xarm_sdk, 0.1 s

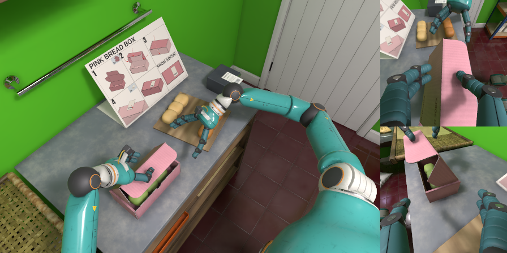R 578 -184 118, 30 76 -57, 94 -35 2, 126, tips 0 -75 145, 12 74 147, -12 74 147. L 596 4 179, 4 -72 -69, -100 2 -8, 48, tips 0 33 145, 12 -31 147, -12 -32 147. Base. Camera 224 245 916, 37 -48 -79, -79 -61 0
right.set_servo_cartesian([577.6, -184.4, 118.5, 177.6, -55.1, 71.3])
right.set_gripper_position(850)
right.move_thumb(0.0, -74.9, 145.2)
right.move_index(11.5, 73.7, 146.5)
right.move_middle(-11.5, 74.2, 146.8)
left.set_servo_cartesian([595.5, 4.4, 179.2, -173.5, -46.0, -95.7])
left.set_gripper_position(322)
left.move_thumb(0.0, 33.2, 145.2)
left.move_index(11.5, -31.5, 146.9)
left.move_middle(-11.5, -31.9, 147.1)
base.move(0.0, 0.0, 0.0)

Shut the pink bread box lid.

right.set_servo_cartesian([583.8, -179.1, 110.5, 177.8, -55.6, 76.1])
right.move_thumb(0.0, -75.1, 145.2)
right.move_index(11.5, 73.6, 146.6)
right.move_middle(-11.5, 74.1, 146.9)
left.set_servo_cartesian([595.6, 4.4, 176.2, -173.5, -46.0, -95.7])
left.set_gripper_position(327)
left.move_thumb(0.0, 33.4, 145.6)
left.move_index(11.5, -31.6, 146.8)
left.move_middle(-11.5, -32.0, 147.0)
base.move(0.1, -0.1, 0.0)
